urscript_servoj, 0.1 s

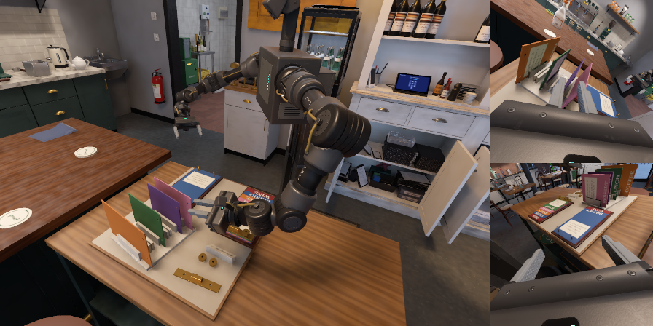R joints 59 35 -78 84 -44 37 -148, 506 -52 1004, -23 91 -35, 96 26 4, 110. L joints -34 96 -34 95 52 26 -79, 449 558 1054, 82 -52 -25, -44 -84 32, 24. Torso joints 860. Base. Camera 405 1101 1546, -15 -84 -52, -99 14 6
servoj([1.0337, 0.6094, -1.3637, 1.4687, -0.7680, 0.6383, -2.5859]) # right
rq_move(0) # right
servoj([-0.6009, 1.6699, -0.5850, 1.6556, 0.9155, 0.4564, -1.3729]) # left
rq_move(199) # left
set_torso([0.860])
set_base([0.000, 0.000, 0.0000])

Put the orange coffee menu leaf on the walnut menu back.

servoj([1.0337, 0.6098, -1.3637, 1.4685, -0.7682, 0.6392, -2.5863]) # right
servoj([-0.5649, 1.6451, -0.4861, 1.5205, 0.7418, 0.5943, -1.4211]) # left
set_base([0.000, 0.000, -0.0001])
